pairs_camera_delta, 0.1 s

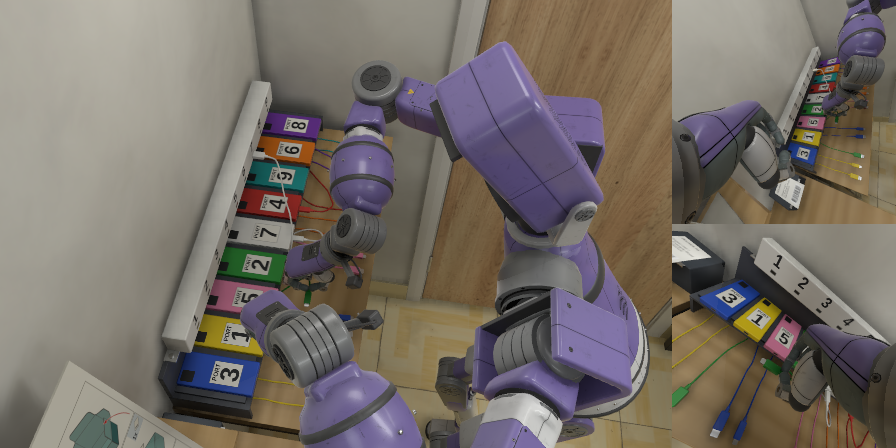R -54 128 1260, 5 57 82, -99 -8 11, 0, tips 17 37 107, 19 52 108, 7 45 63, -10 43 56. L -74 163 887, 0 58 82, 58 67 -47, 4, tips 18 -33 107, 18 -61 108, 6 -43 74, -10 -40 66. Base. Camera 2078, 0 -58 -82

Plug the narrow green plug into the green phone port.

R: position x=-5 y=-11 z=+8 rotation rx=+1.3 ry=+8.8 rz=+12.4 thumb thumb_x=+1 thumb_y=+7 thumb_z=-4 index index_x=+1 index_y=-6 index_z=-4 middle middle_x=+0 middle_y=+0 middle_z=+0 ring ring_x=+0 ring_y=+0 ring_z=+0 | L: position x=+0 y=+0 z=+0 grip=+1 thumb thumb_x=+0 thumb_y=+0 thumb_z=+0 index index_x=+0 index_y=+0 index_z=+0 middle middle_x=+0 middle_y=+0 middle_z=+0 ring ring_x=+0 ring_y=+0 ring_z=+0 | base forward=+0 left=+0 turn_left=+0.0
